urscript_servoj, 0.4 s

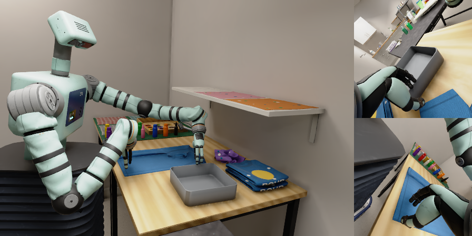R joints 25 13 -28 129 94 -127 17, 312 -17 832, 0 1 -100, -1 100 1, 35, tips 12 16 105, 18 63 106, 3 63 105. L joints 76 19 -42 48 110 -84 -31, 611 -2 849, 0 -2 -100, -7 100 -2, 37, tips 12 -16 104, 19 -69 106, 3 -61 105. Torso joints 201. Base. Camera 454 -950 1242, 6 97 -22, 100 -6 4
servoj([0.4444, 0.2293, -0.4945, 2.2581, 1.6390, -2.2162, 0.2909]) # right
rq_move(145) # right
set_thumb([0.012, 0.016, 0.105]) # right
set_index([0.018, 0.063, 0.106]) # right
set_middle([0.003, 0.063, 0.105]) # right
servoj([1.3290, 0.3370, -0.7378, 0.8421, 1.9151, -1.4666, -0.5487]) # left
rq_move(138) # left
set_thumb([0.012, -0.016, 0.104]) # left
set_index([0.019, -0.069, 0.106]) # left
set_middle([0.003, -0.061, 0.105]) # left
set_torso([0.201])
set_base([0.000, 0.000, 0.0000])

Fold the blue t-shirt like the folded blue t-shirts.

servoj([0.4888, 0.2164, -0.4821, 2.1786, 1.7001, -2.2379, 0.2144]) # right
set_thumb([0.013, 0.016, 0.105]) # right
set_index([0.018, 0.063, 0.105]) # right
set_middle([0.003, 0.062, 0.105]) # right
servoj([1.5311, 0.1495, -0.6623, 0.1926, 2.0185, -1.5854, -1.0124]) # left
rq_move(179) # left
set_thumb([0.012, -0.015, 0.104]) # left
set_index([0.017, -0.057, 0.105]) # left
set_middle([0.003, -0.065, 0.106]) # left
set_torso([0.200])
set_base([0.000, 0.000, -0.0003])
